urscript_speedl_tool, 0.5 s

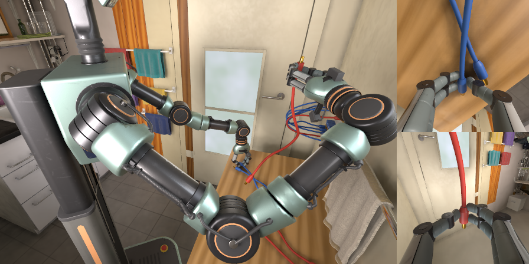R 271 134 542, -12 -14 98, -99 0 -12, 9, tips 0 -12 143, 12 14 146, -12 15 146. L 227 722 868, 10 99 4, -96 10 -28, 10, tips 0 13 145, 12 -12 146, -12 -15 147. Base. Camera 1523, -1 51 86, 100 2 0

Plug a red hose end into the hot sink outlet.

speedl(in_tool([0.000, 0.000, 0.000, 0.00, 0.00, 0.00]), a=5) # right
rq_move(255) # right
set_thumb([0.000, 0.000, 0.000]) # right
set_index([0.000, 0.000, 0.000]) # right
set_middle([0.000, 0.000, 0.000]) # right
speedl(in_tool([0.001, 0.000, 0.001, 0.00, 0.00, 0.00]), a=5) # left
rq_move(192) # left
set_thumb([0.000, 0.042, 0.013]) # left
set_index([0.000, -0.036, 0.008]) # left
set_middle([0.000, -0.036, 0.008]) # left
set_base([0.000, 0.000, 0.000])
